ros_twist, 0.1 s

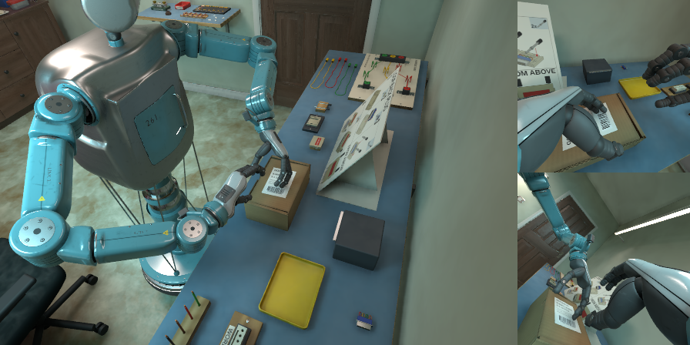R 506 -121 179, 22 75 -62, 18 60 78, 60, tips 15 10 125, 21 84 126, 4 84 125. L 500 -28 118, -18 -67 -72, -97 0 24, 72, tips 15 -7 125, 21 -86 125, 1 -102 126. Base. Camera 776 -613 783, -32 63 -71, 92 39 -6

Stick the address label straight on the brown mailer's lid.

right_twist: {linear: {x: -0.095, y: -0.054, z: 0.104}, angular: {x: -0.08, y: -0.02, z: -0.42}}
right_gripper: {position: 0.070}
right_thumb: {thumb_x: 0.000, thumb_y: 0.000, thumb_z: 0.000}
right_index: {index_x: 0.000, index_y: 0.000, index_z: 0.000}
right_middle: {middle_x: 0.000, middle_y: 0.000, middle_z: 0.000}
left_twist: {linear: {x: 0.006, y: -0.030, z: -0.037}, angular: {x: 0.00, y: 0.00, z: 0.00}}
left_gripper: {position: 0.066}
left_thumb: {thumb_x: 0.000, thumb_y: 0.000, thumb_z: 0.000}
left_index: {index_x: 0.000, index_y: 0.000, index_z: 0.000}
left_middle: {middle_x: 0.008, middle_y: 0.045, middle_z: 0.000}
cmd_vel: {linear: {x: 0.000, y: 0.000}, angular: {z: 0.00}}
